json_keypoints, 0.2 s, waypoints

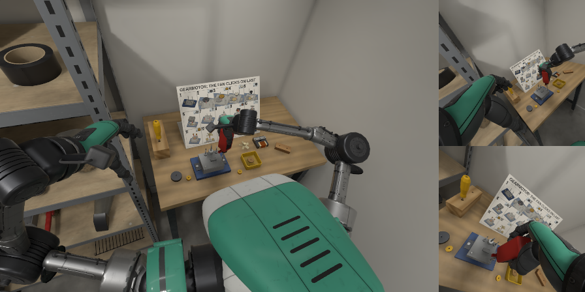R 485 -26 236, 3 1 -100, 100 5 3, 34, tips 0 22 122, 22 67 125, 7 75 126, -13 77 121, -27 68 109. L 277 254 457, 14 -37 -92, -96 17 -21, 90, tips 15 6 125, 21 -99 125, 4 -100 125, -12 -100 122, -28 -99 105. Base. Camera -24 163 850, 60 -21 -77, -20 -97 11
{"right": {"points": [481.5, -26.9, 356.1, 458.2, -27.3, 235.4, 511.7, -24.6, 236.9], "thumb": [0.1, 22.3, 121.8], "index": [22.5, 67.3, 124.9], "middle": [6.5, 74.6, 125.6], "ring": [-12.7, 76.6, 121.5], "little": [-27.5, 67.5, 109.0]}, "left": {"points": [260.2, 297.8, 567.6, 223.8, 262.9, 445.6, 329.6, 244.5, 468.8], "thumb": [15.1, 5.6, 124.8], "index": [20.8, -99.2, 125.3], "middle": [4.0, -99.6, 125.5], "ring": [-12.5, -100.1, 121.7], "little": [-27.7, -99.0, 105.2]}, "base": [0.0, 0.0, 0.000]}

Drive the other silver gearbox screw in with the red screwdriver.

{"right": {"points": [480.9, -29.2, 358.7, 464.4, -31.1, 238.2, 504.0, -24.5, 239.4], "thumb": [26.1, 57.3, 110.8], "index": [20.5, 54.3, 120.9], "middle": [3.5, 59.6, 121.6], "ring": [-12.4, 69.9, 120.6], "little": [-27.4, 67.4, 109.0]}, "left": {"points": [260.3, 296.9, 567.9, 223.7, 262.2, 445.8, 329.9, 243.6, 469.1], "thumb": [15.1, 5.5, 124.8], "middle": [3.9, -100.4, 125.1], "ring": [-12.5, -99.5, 121.8], "little": [-27.9, -99.7, 105.1]}, "base": [0.0, -0.1, 0.000]}
